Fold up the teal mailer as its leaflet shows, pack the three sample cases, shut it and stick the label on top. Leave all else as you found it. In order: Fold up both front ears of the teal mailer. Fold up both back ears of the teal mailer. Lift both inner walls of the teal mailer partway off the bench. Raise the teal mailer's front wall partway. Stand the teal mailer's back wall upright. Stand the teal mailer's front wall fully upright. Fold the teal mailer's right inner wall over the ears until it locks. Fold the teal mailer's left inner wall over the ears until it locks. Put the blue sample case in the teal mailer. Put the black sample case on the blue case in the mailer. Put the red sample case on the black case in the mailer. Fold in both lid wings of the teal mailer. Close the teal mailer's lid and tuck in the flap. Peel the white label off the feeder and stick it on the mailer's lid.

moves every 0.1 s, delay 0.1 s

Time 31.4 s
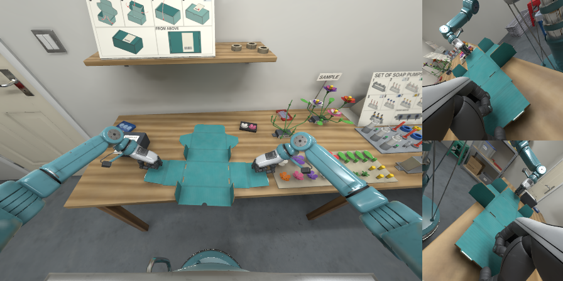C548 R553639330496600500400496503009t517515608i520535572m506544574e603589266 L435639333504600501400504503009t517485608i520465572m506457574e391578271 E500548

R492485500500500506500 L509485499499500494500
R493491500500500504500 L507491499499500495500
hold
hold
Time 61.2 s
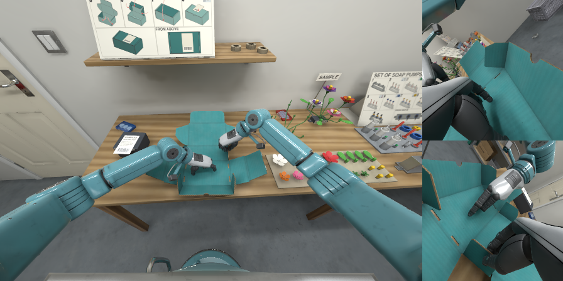C548 R519628353509595531401511495000t516541624i521553625m508552624e581587285 L491641331503599512401505484056t516502625i515406625m507456574e411587280 E500548

R499504486519499502500
R498506486518499502500
R498508487516500501500
R498507491509500501500 Lt499494501
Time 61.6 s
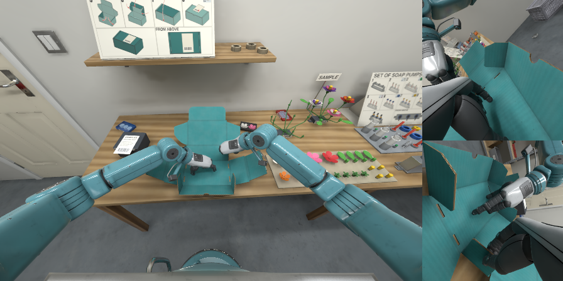C548 R519628349506583556400509497000t515541624i521553625m508552624e589593274 L491641331503599512401505484055t516501624i515406625m507456574e411587280 E500548

hold
R499506499499499500500
Rt507539477m497486492
hold
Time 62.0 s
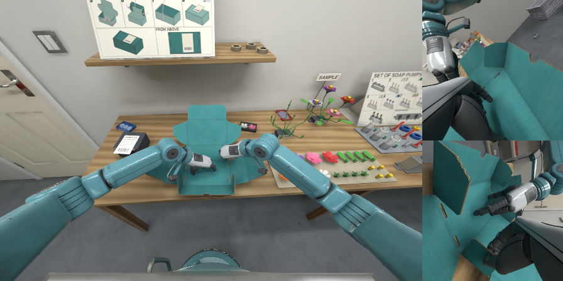C548 R519628348505579561400508498000t515541624i521553625m508552624e590594272 L491641331503599512401505484055t515501624i515406625m507456574e411587280 E500548

R501508493499502499500
R503509483499506499500
R503510479493506500500
R501511484485504500500t508539477m499487493 Lt499494501
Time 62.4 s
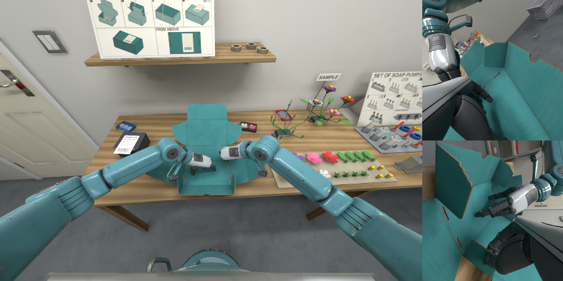C548 R520629344508579561400508503000t515541624i521553625m506552624e591596269 L491641331503599512401505484055t515501624i515406625m507456574e411587280 E500548

R499510491480501499500
R499510493479500499500t510539477m500489495
R500511494480500499500m503493498
R500511494481500499500
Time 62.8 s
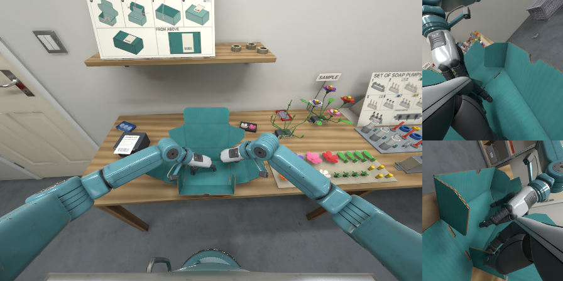C548 R520631339509591540400509502000t515541624i520553625m501552623e589594274 L491641331503599512401505484055t515501624i515406625m507456574e411587280 E500548

R500510496485500499500m503491496
R499508497491500500500t507538477i498475486m502489495 Lt499493501
R499507498
Lt498493502
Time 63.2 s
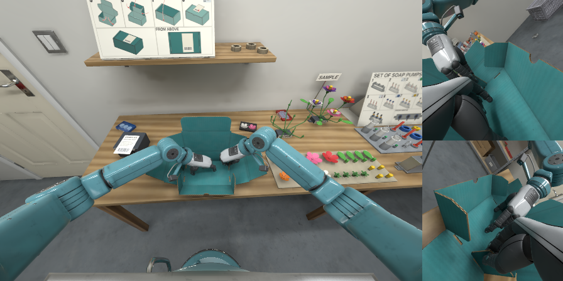C548 R520633337510596526400510501000t516541624i521553625m503552624e587592276 L491641331503599512401505484055t515501624i515406625m507456574e411587280 E500548

hold
hold
hold
L496504499499501497500t499496500i500504500
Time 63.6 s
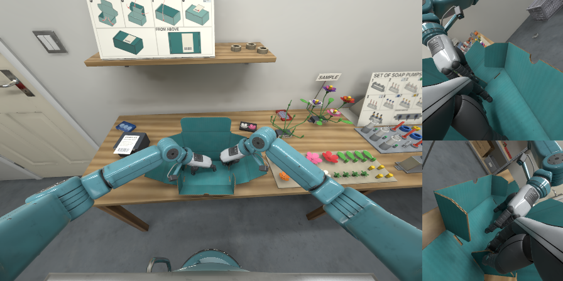C548 R520633337509596526400509501000t516541624i521553625m503552624e587593276 L491641331503599512401505484055t515501625i515406625m507456574e411587280 E500548

L497485500499500498500t500493499i500510500
L500466502500499497500t501494499i500513500
R501505498498500499500 L501455501501499499500t501493499i500513500
L498456498501499502500t500490500i500513500
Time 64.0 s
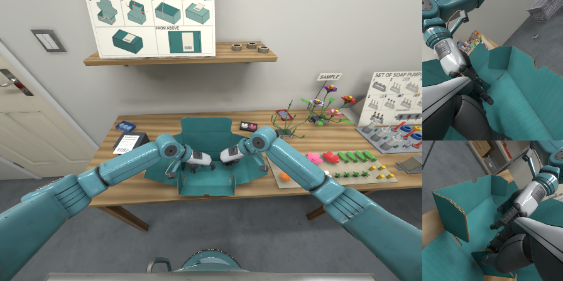C548 R520633337510596526400510501000t517541624i521553625m503552624e587592276 L491632330502599511402504483041t515493625i515417625m507456574e408583281 E500548

Rt505538477 L493460494502499503500t500489500i500512500
L484471485508501504500t500490500i500507500
R501506498 L476482476513504505500t500491500i500505500
L470490470515506506500t500502500i500501500
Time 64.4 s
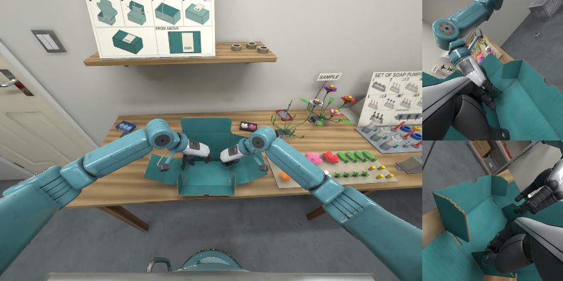C548 R520633336510596525400510501000t517541624i521553625m503552624e587592276 L486617326497598519401500484023t515481624i515430625m507456574e400578279 E500548

L468492469516506506500t501492498i502512497m500500499
L469495470516506506500t500498500i500502500m499500500
L471500473515505506500t500496500
Rt504538477 L479516484510503504500t500498500i500499501
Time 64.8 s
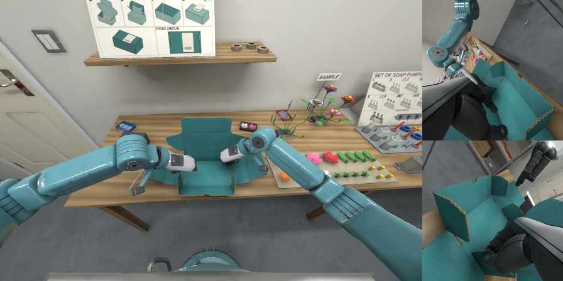C548 R520633337510596525400510501000t517541624i521553625m503552624e587592276 L473614314492590542401495491015t515476624i516436625m506456574e385575267 E500548

L488531496505502502500t501482496i502517495m500500498
L495526502t500499500i500499500m500500501
L498511501t500503501i499494501m500500501
Lt499507502
